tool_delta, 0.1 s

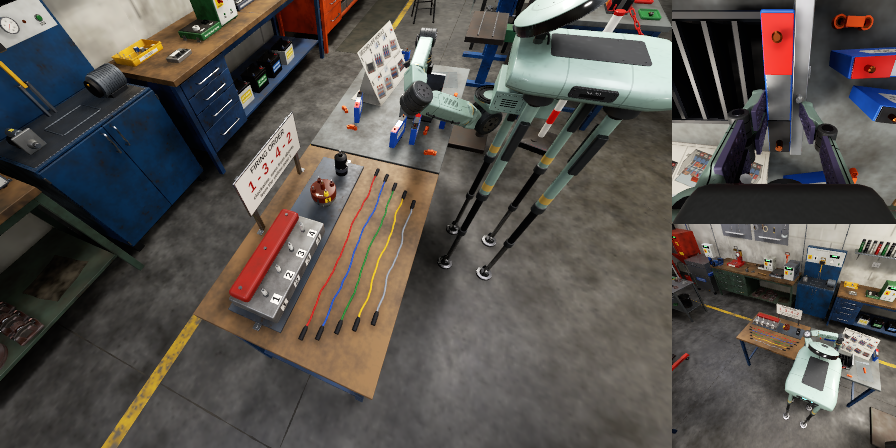R 355 802 1346, 1 100 3, -39 3 -92, 37. Base. Camera 947, -6 82 57, 100 7 0

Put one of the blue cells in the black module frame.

R501513500497501500503 B500500500
